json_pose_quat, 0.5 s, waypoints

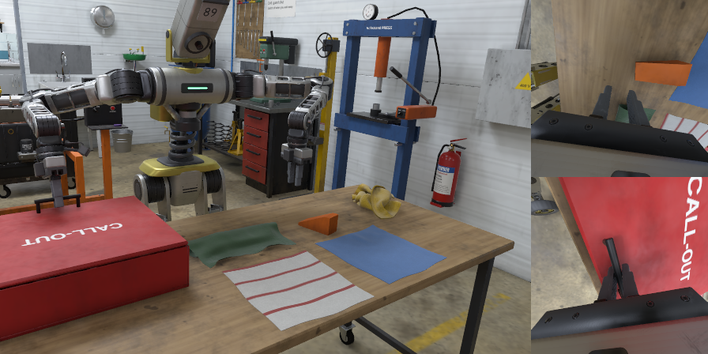R 249 -481 144, 34 1 -94, 94 0 34, 11. L 366 244 144, 0 0 -100, 100 0 0, 28. Base. Camera 1460 -672 573, -78 56 -28, 57 82 5
{"right": {"position": [0.249, -0.481, 0.144], "rotation": [0.121, 0.695, 0.698, 0.124], "gripper": 0.011}, "left": {"position": [0.366, 0.244, 0.144], "rotation": [0.000, 0.707, 0.707, -0.001], "gripper": 0.028}, "base": [0.000, 0.000, 0.000]}

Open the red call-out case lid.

{"right": {"position": [0.251, -0.481, 0.157], "rotation": [0.126, 0.693, 0.697, 0.130], "gripper": 0.007}}
